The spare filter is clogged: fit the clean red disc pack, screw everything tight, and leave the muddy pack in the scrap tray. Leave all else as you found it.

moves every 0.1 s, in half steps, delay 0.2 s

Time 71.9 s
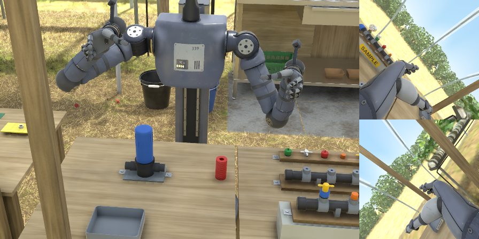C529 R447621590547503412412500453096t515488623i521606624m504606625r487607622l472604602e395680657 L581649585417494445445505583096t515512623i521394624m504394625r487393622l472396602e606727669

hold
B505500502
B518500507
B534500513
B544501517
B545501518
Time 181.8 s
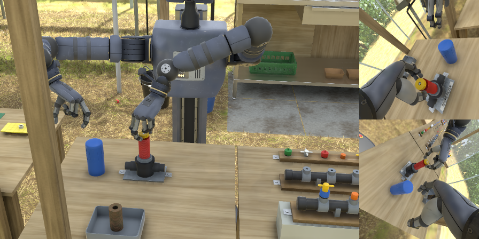C529 R414681575489595472599509490079t515499624i523594625m506594625r490540566l479539560e376649661 L474691574500600500559500581037t515479624i524427625m506427625r490460566l478461559e564612603

L497500500500392500500e430586473
L500502500500398500500e428594479
L502502501503414500500e436578491
L502502504503434500500t500493500i500507500m500507500
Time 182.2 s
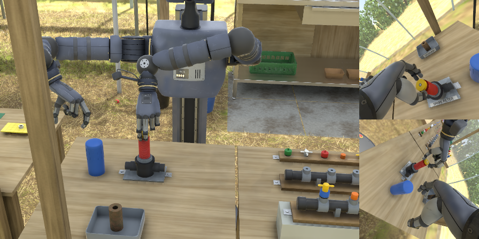C529 R414681575489595472599509490079t515499624i523594625m506594625r490540566l479539560e376649661 L474690573500600499487501599037t515479624i524427625m506427625r490460566l478461559e550623599

L502502504501458498500t500489500i500512500m500512500
L502500501500480500500t500489500i499512500m500512500
L503500500500498500500t500499500i499500500m500500499
L502502501500520500500t501489497i499501498m500503497r500500498l500500499
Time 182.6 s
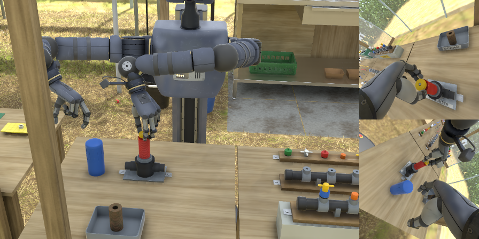C529 R414681575489595472599509490079t515499624i523594625m506594625r490540566l479539560e376649661 L474690573500600500442500582031t515476624i524430625m506430625r490460566l478461559e539634599

L500502500500546500500t502480493i498505497m500506495r500500497l501500497
L500500500501572498500t502478493i499508497m500509496e561508477
L501500498500594500500t501478493i499511497m499511496r500500497
L502500497502606501500r500500497l501500498
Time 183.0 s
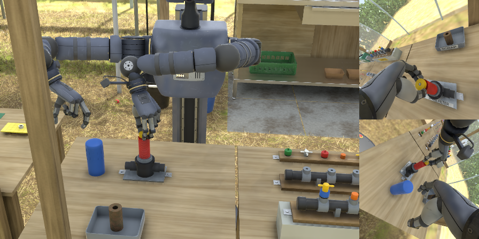C529 R414681575489595472599509490079t515499624i523594625m506594625r490540566l479539560e376649661 L474691574500600500452500588025t516473624i524434625m506433625r490460564l479461558e542633598

L501500498502610501500l500500498
L501500498500610500500m500510497r500500497l500500498
L501500498500606500500l500500498e583528491
L501500498502600501500r500499497l500499498
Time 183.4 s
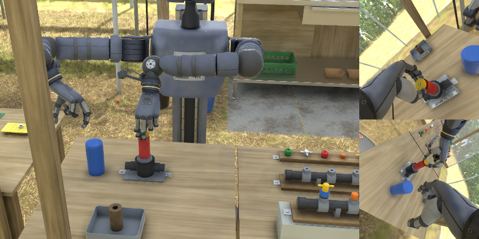C529 R414681575489595472599509490079t515499624i523594625m506594625r490540566l479539560e376649661 L474691574500600501526499597023t516473624i524435625m505434624r490460561l479461555e562637593

L501500498502592501500
L501500498500588503500
L501500498502586501500t500479493r499499499l500499499e508538496
L501500498502586501500
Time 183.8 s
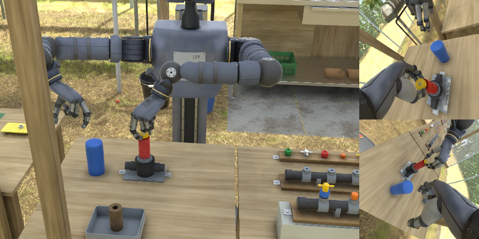C529 R414681575489595472599509490079t515499624i523594625m506594625r490540566l479539560e376649661 L474691574501600500580499560024t516472624i524434625m506434625r490460558l479460553e575644591

L498502499502586501500e468538495
L498502499503592500500r500499499l500499499
L500500500501598498500
L500502500501604498500e405510504
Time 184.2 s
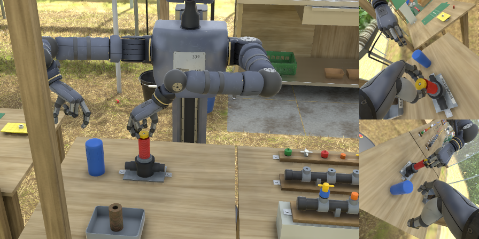C529 R414681575489595472599509490079t515499624i523594625m506594625r490540566l479539560e376649661 L474691574500600499600500500023t516472624i524434625m506434625r490459557l478459552e574652590

Re500494503 L500502500503608500500e389468515
L500502500503600500500e386454525
L500500500501584498500t499482495i498509498m500508498r500499499
L499500502501556498500t499492498i499504499m500504499
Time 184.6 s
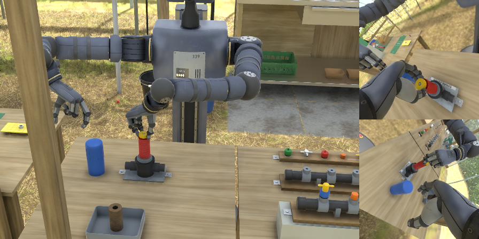C529 R414681575489595472599509490079t515499624i523594625m506594625r490540566l479539560e376649661 L474691573500600500574500433023t516472624i524434625m505434625r490458556l478458551e555653591

L500500503501530498500t500501500i500499500m500500499r500501500
Lt500502500i500498500m500498500r500501501
L500500500t500502500i500497500m500497500
Lt500503500i500496500m500496500
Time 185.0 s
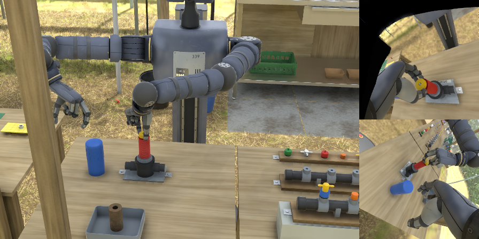C529 R414681575489595472599509490079t515499624i523594625m506594625r490540566l479539560e376648661 L474691573499600500530500405024t516473624i524434625m505434625r490457556l478458551e538650596

Lt499504500i500496500m500495500r500500503l500501503
Lm501496500r500501503
Li500498500r500501503l501502506
L502500501500492500500r500501506l500501503
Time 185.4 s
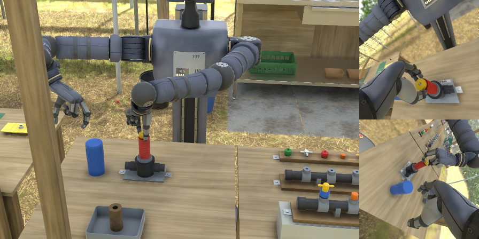C529 R414681575489595472599509490079t515499624i523594625m506594625r490540566l479539560e376648661 L474691573500600500527500404033t516477624i524429625m505429625r490458557l478458552e537650597

L502500501500480500500l500500503
L500500500499458502500l500500502e561500477
L501500498499436502500r500500502
L503500500500416500500r500500502
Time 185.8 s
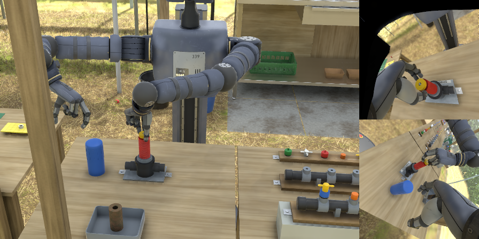C529 R414681575489595472599509490079t515499624i523594625m506594625r490540566l479539560e376648661 L474691574500600500534500406037t516479624i524428625m506427625r490460563l478460557e540650596

L502500501500400500500l501500501e615486483
L502498501499396502500
L500498503500400503500l500501501e589452504
L499498502500408503500l500501501e559428513
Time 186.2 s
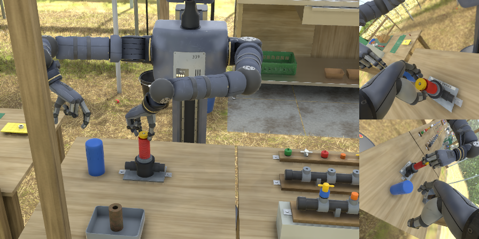C529 R414681575489595472599509490079t515499624i523594625m506594625r490540566l479539560e376649661 L474691573501600500581499441037t516479624i524427625m506427625r490460566l478460558e561649591

L500498500499416502500
L500498500499420502500e509406527
L499500502502424501500
L499498502502426501500e465400541
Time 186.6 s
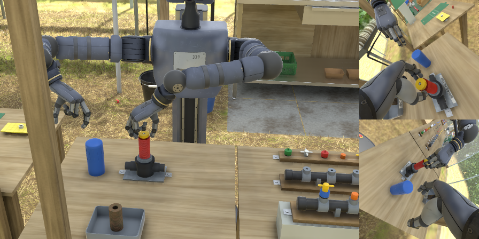C529 R414681575489595472599509490079t515499624i523594625m506594625r490540566l479539560e376649661 L474691573501600499600499507037t516479624i524427625m506427625r490460566l478461559e575635593

L499500502500424500500
L500500500500422500500e451446530
L500500500500418500500e455478515
L498498499499412502500e446492511
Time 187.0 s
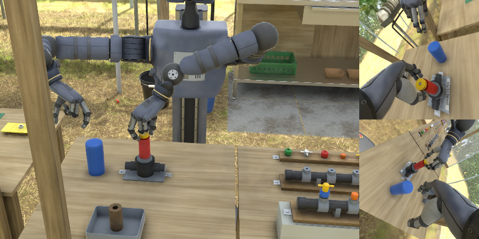C529 R414681575489595472599509490079t515499624i523594625m506594625r490540566l479539560e377648661 L474691574500600500581500559037t516479624i524427625m506427625r490460566l478461560e568614601

L498498499499404502500e440522496
L497498500500396500500e436558478
L499500502500392500500e431584471
L500502500500396500500e430594476
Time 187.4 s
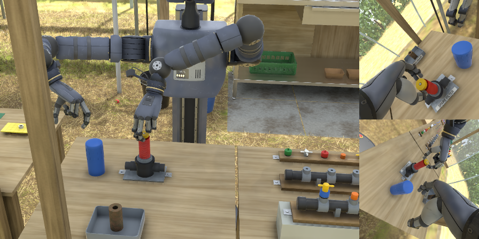C529 R415681575489595472599509490079t515499624i523594625m506594625r490540566l479539560e377649661 L474691573500600500529500596037t516479624i524427625m506427625r490460566l478461560e557613603

L502502501502412501500e436580488
L502502501503432500500t499494500i499506500m500506500
L503502502501456498500t499488500i499511500m500511500
L500500503501478498500i500511500m500511500
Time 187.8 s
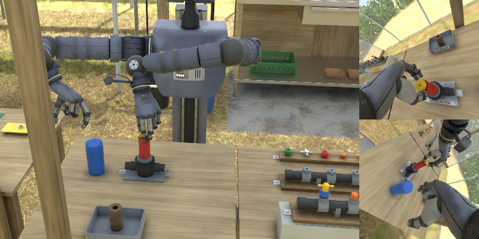C529 R414681575489595472599509490079t515499624i523594625m506594625r490540566l479539560e376648661 L474691573499600499457500590037t516479624i524427625m506427625r490460566l478461560e543630598

L502500501500496500500t500499500i500499500m500498500
L502502501500516500500t501492497i499501499m500501498r500500498l501500499
L500502500500542500500t502483494i498505497m499505496r500500497l501500497e536510483
L501500498500568500500t502478493i499509497m499508497
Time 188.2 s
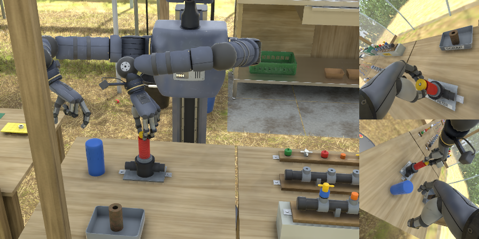C529 R414681575489595472599509490079t515499624i523594625m506594625r490540566l479539560e376649661 L474691574500600500439500579027t515475625i524434626m506433626r490460566l478461560e538633600

L503500500502590501500t501480494i499510497r500500497l501500497e585520470
L502500497502604501500t501479493i499511497m500509497r500500497l501500497e598532470
L502500497500610500500t500480494
L501500498500612500500r500500497l500500498
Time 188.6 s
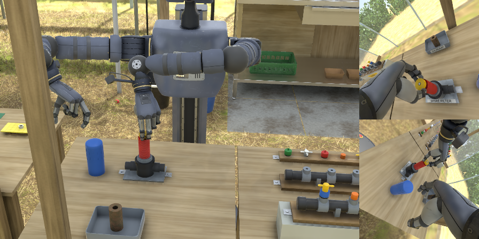C529 R414681575489595472599509490079t515499624i523594625m506594625r490540566l479539560e376648661 L474691574500600500482500598024t516472624i524433625m505433624r490460563l479461557e550635595

L501500498500610500500r500500497l500500498
L501500498502604501500e568534495
L501500498502598501500
L501500498500592503500t499479493r500499498l500499499
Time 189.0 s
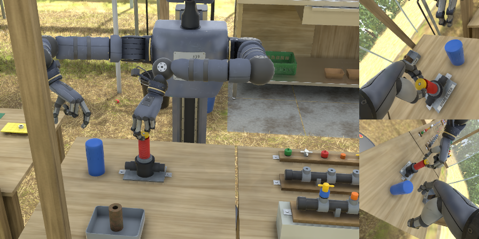C529 R414681575489595472599509490079t515499624i523594625m506594625r490540566l479539560e377649661 L474691574501600500559499580024t516473624i524434625m505434624r491460560l479461554e570642591

L501500498500590503500
L501500498502588501500
L498500499500590500500r499499499l500499499
L498500499500596500500
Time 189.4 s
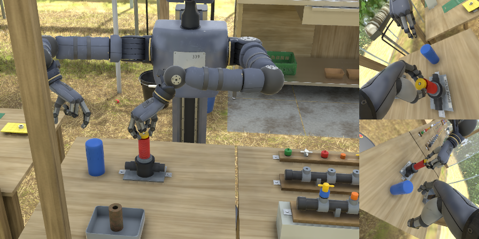C529 R414681575489595472599509490079t515499624i523594625m506594625r490540566l479539560e376648661 L474691574500600500597500523024t517472624i524434625m505434624r491460558l479460552e576651590

L500500500503600500500t497480494m501508498r499499499l500499499e423516501
L500502500503596500500e416490503
Re501498498 L499502502503586500500e416464510
L500500503500574500500i499512497r500498499e420458514
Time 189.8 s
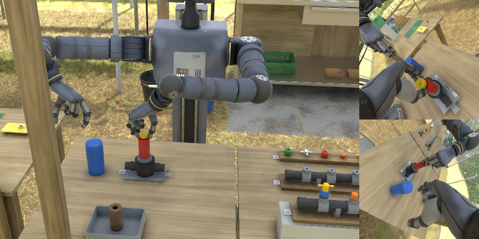C529 R414681575489595472599509490079t515499624i523594625m506594625r490540566l479539560e377649661 L474691573500600499589500455023t517472624i524433625m505434624r490459557l478459551e565657590

L502500504500562500500t494480493m501506498
L502500504500552500500
L505500504500544497500t491480493e441488520
L503500502498534499500
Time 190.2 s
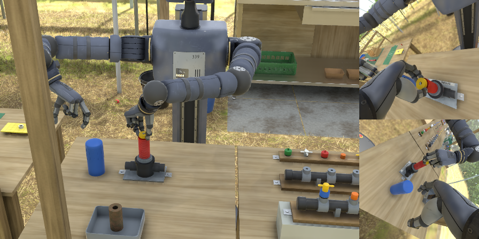C529 R414681575489595472599509490079t515499624i523594625m506594625r490540566l479539560e377648661 L474691573499600500557500418023t520472624i524433625m506436624r490458556l478459551e549651593

L499500502498526499500
L500500500501516498500t489480493i498509497m500508497
L500500500
hold
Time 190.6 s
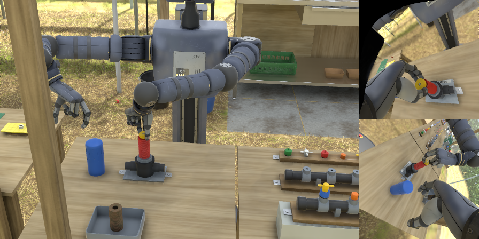C529 R414681575489595472599509490079t515499624i523594625m506594625r490540566l479539560e377648661 L474691574499600500530500405023t520472624i524435625m506434624r490457556l478459551e539650596

hold
Lt496485496i499508498m501506498
Lt499495499i500503500m500502500
Lt500501500i500499500m500499500
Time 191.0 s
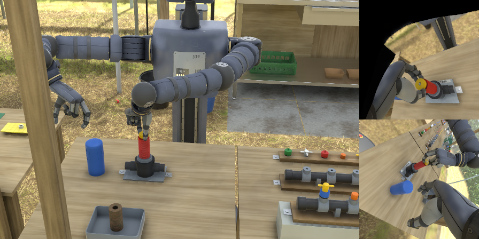C529 R414681575489595472599509490079t515499624i523594625m506594625r490540566l479539560e377648661 L474691573500600501527501404024t515472624i524434625m506434624r490457556l478459551e537650597

Lt500502500i500498500m500498500
Lt499503500i500496500m500496500
Lt499503500i500496500m500496500
Lm500496500
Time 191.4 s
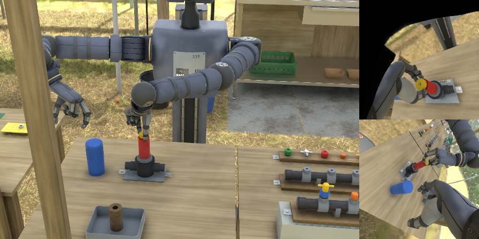C529 R414681575489595472599509490079t515499624i523594625m506594625r490540566l479539560e377648661 L474691574500600500527500404027t516475624i524433625m506433625r490457556l478459551e537650597

Lt500502500i500498500r500502502l500501501
Lt500502500r500501504l500501503
Li500499500m500499501r500502507l501503504
Lr500501506l501501506
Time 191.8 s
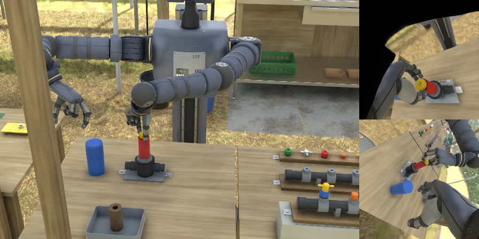C529 R414681575489595472599509490079t515499624i523594625m506594625r490540566l479539560e376648661 L474691574500600500527500404034t515478624i524429625m506429624r490457556l478459551e537650597

Lr500500504l500500504
Lm501500500r500500502l500500503
Lr500500502l500500502
hold
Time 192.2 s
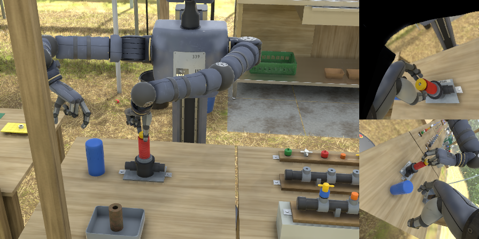C529 R414681575489595472599509490079t515499624i523594625m506594625r490540566l479539560e377648661 L474691574500600500527500404036t515479624i524428625m506427625r490459563l479461556e537650597

Lr500500502l501500502
L500500500500492500500r500501501
L500500500500480500500
L502500501499460502500
L502500501499442502500e585502473
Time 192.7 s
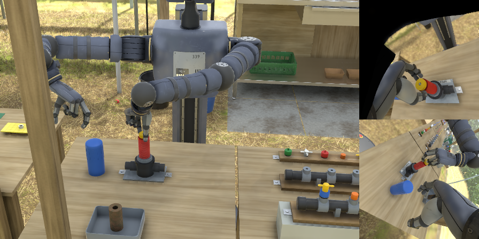C529 R414681575489595472599509490079t515499624i523594625m506594625r490540566l479539560e377648661 L474691574500600500529500404037t515479624i524428625m507428625r490459566l479461560e538650597

L503500500500426500500
L503498500500416500500
L502498501499422502500e585490488
L499498502500438503500t500496500i500504500m500504500
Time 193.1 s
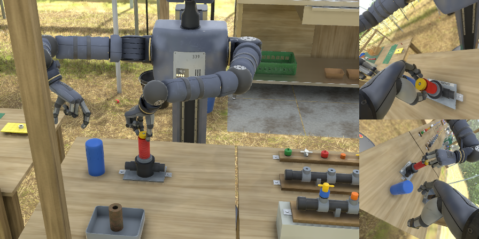C529 R414681575489595472599509490079t515499624i523594625m506594625r490540566l479539560e377648661 L474691573501600500564499424037t515479624i524428625m507428625r490460566l479461560e554650592

L499500502500458503500t500488500i500512500m500512500e543482501
L500500500502476501500m500512500
L500498500500492500500t500497500i500502500m500501500
L501502498500508500500t501492497i499500498m499503497r500500499l500500499
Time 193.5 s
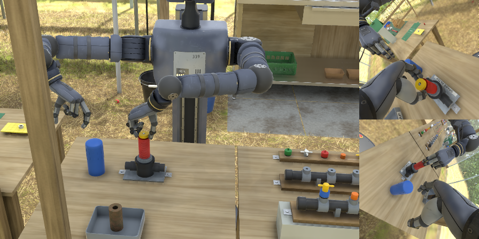C529 R414681575489595472599509490079t515499624i523594625m506594625r490540566l479539560e377648661 L474691574500600500592500461029t515476624i524432625m507431625r490460566l479461560e568648590

L501502498500532500500t502491497r500500497l500500497
L500500500500554500500t502486496i499507498m499509497
L499500502500566500500t500486497i499510499m500511497r500500497
L500500503500570500500r500499497l501500498e420504508
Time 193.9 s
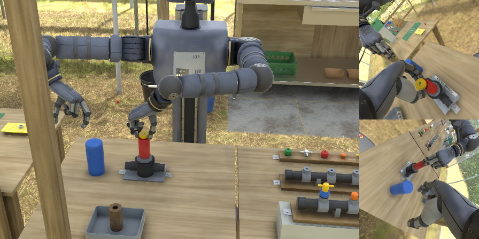C529 R414681575489595472599509490079t515499624i523594625m506594625r490540566l479539560e377648661 L474691573500600500589500455027t516474624i524432625m506431625r490460565l479461559e567648590

L502500501500566497500t496484496l501499498
L503500500498556499500t495482496i499508498m500510497r500499498l501499498
L501500498500544500500t494481495m500511496r500499498l500499498
L500500497500538500500t493481494i499508497m500513495r500499498
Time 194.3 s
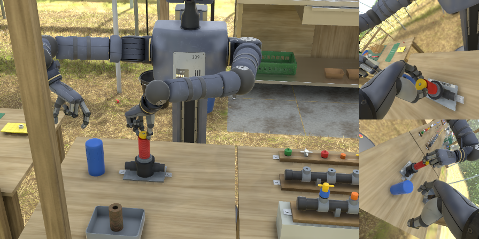C529 R414681575489595472599509490079t515499624i523594625m506594625r490540566l479539560e377648661 L474691574499600500562501422025t520474624i524435626m506433626r490460562l479461556e551650592

L498500499498530499500t491481493i499509497m501514494l500500498
L497500498498522499500t490481493m500515494r499499498l500499498
L497500498498512499500t489480493
Lt489479493i498509498m500516494r500499498
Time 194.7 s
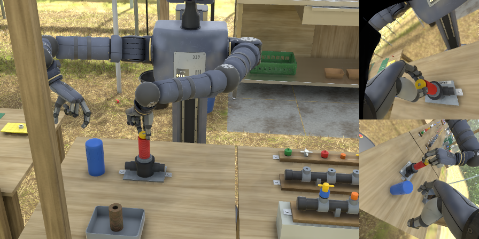C529 R415681575489595472599509490079t515499624i523594625m506594625r490540566l479539560e377648661 L475691574499600501532501405022t522471624i524436625m506432626r490459559l479460554e540650596

Lt489478492l500499499
hold
L498500499500500500500t487478492i499509497m500516493r500499499
hold
hold
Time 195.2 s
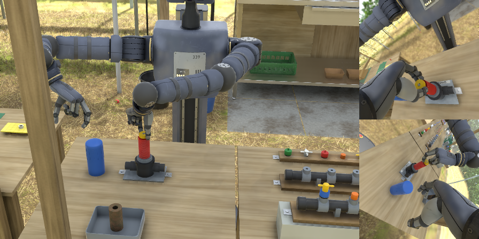C529 R415681575489595472599509490079t515499624i523594625m506594625r490540566l479539560e377648661 L475691574500600501527501404021t521471624i524437625m506432626r490458557l478458552e538650596

Lt488479492i499506498m500517493l500500499
Lt491482494i499504499m500515494
L491500498496494499500t496492498i499502500m500506498l501500500
L490500497496486499500t500501500i500499500m500499500l500500501e515484497
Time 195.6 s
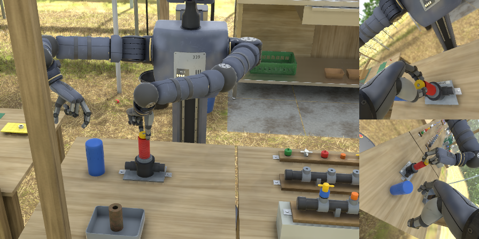C529 R415681575489595472599509490079t515499624i523594625m506594625r490540566l479539560e377648661 L476691574499600502527502404020t519471624i524439625m506432626r490457556l478458551e539651596

L490500497497482500500t500502500i500498500m499498500
L491498498498482499500t499503500i500497500m499497500
L494486498498488499500t499504500i500497500m500496500
L497466498497492500500t496510500i500488500m500491500r500502503l501502502
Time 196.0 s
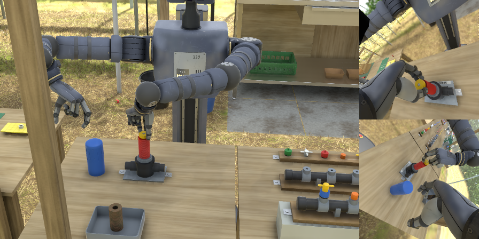C529 R415681575489595472599509490079t515499624i523594625m506594625r490540566l479539560e377648661 L475691574500600501535501406024t520472624i525436625m506431626r490457556l478458552e541649595

L500450500498486503500t495511499i499486499m500493499r500501503l500501503
R502498501 L504444501496474505500t496508500i499489500m500496499r500502506l501502505
R503498500 L517450498495468506500t498503500i499497500
L531462499495466506500t499499500l500500503
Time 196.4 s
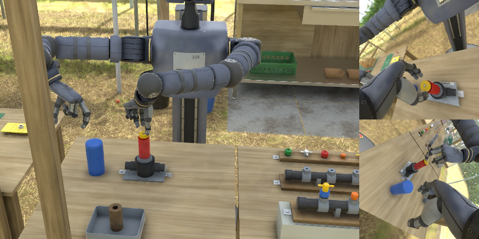C529 R414681575489595472599509490079t515499624i523594625m506594625r490540566l479539560e377648661 L474683574499600499545500411046t517483624i524423625m506422626r490458559l478459554e544646595

L548474497495464509500r500500502l500500502
L561486497495464509500r500500502
L570494499497466508500
L570496499497466508500r500500502l501500501
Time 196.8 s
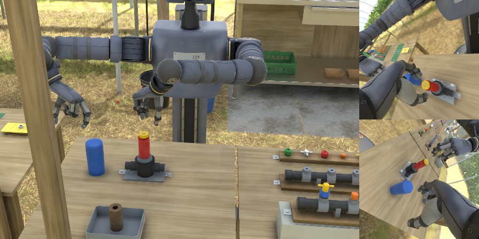C529 R414681575489595472599509490079t515499624i523594625m506594625r490540566l479539560e377648661 L482675573494600494567499426047t515484624i524422625m506422626r490459563l478460558e562642592

R509504502504500498500 L568498498495466506500e606496517
R522510502511500496500 L568498498495466506500r500501501e603492525
R537520501518500494500 L571496497497464508500r500501501l500501501e601496531
R553526501525500491500 L571496497497464508500
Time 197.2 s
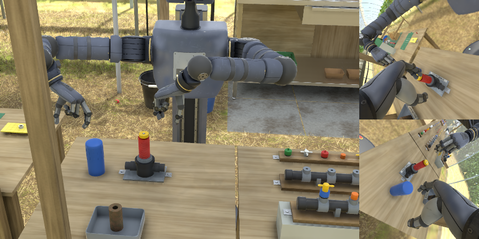C529 R416681575490596474599508490079t515499624i523594625m506594625r490540566l479539560e377648661 L496675572492599489584501446046t515484624i524423625m506422626r490459565l479460559e586642593

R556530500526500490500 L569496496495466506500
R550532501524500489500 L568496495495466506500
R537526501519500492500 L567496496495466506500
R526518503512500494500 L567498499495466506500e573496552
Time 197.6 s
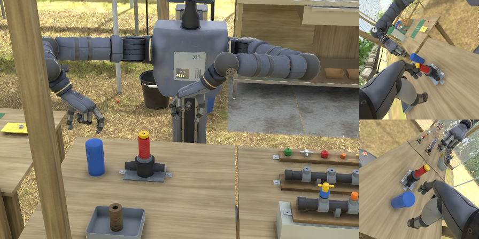C529 R426686576495599489600504491079t515499624i523594625m506594625r490540566l479539560e379647653 L510674571490598484594504467046t515484624i524423625m506422626r490460566l479461560e607642600

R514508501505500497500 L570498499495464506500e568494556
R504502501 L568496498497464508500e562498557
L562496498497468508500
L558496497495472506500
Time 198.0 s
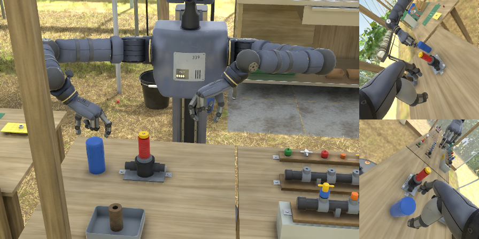C529 R432691576500600500600500491079t515499624i523594625m506594625r490540566l479539560e380648648 L527673570490597476600509496046t515484624i524423625m506422626r490460566l479461560e623642611

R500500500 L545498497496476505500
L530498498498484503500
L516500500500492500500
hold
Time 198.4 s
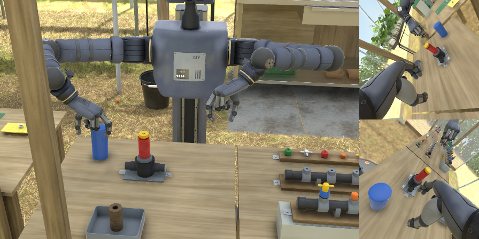C529 R432691576500600499600500491079t515499624i523594625m506594625r490540566l479539560e380648648 L538673569491596472598514516046t515484624i524423625m506422626r490460566l479461560e634643622

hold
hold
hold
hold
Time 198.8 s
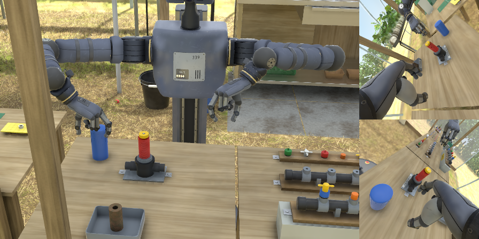C529 R432691576500600499600500491079t515499624i523594625m506594625r490540566l479539560e380648648 L539673569492596472597514518046t515484624i524423625m506422626r490460566l479461560e635643624

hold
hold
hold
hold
